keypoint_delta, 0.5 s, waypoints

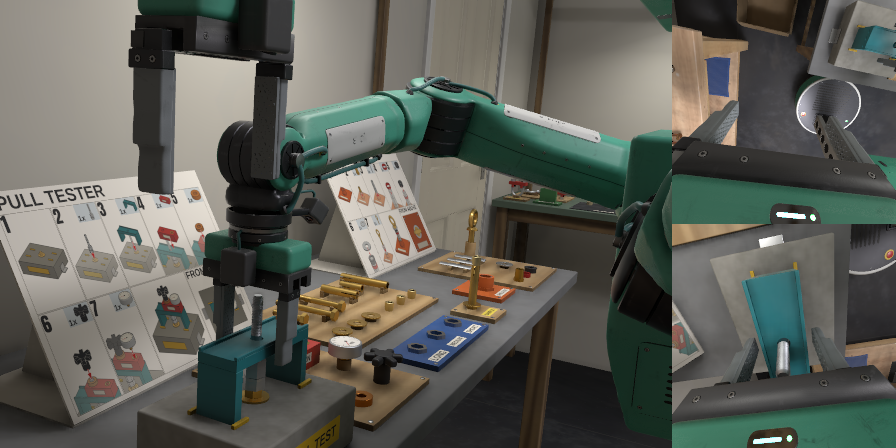R -73 278 759, 0 100 0, 88 0 -48, 68. L -77 55 487, 0 100 0, 46 0 89, 110. Camera 403, 1 18 98, 100 -6 0

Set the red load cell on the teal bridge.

R499440540509500496495500503 L500500499
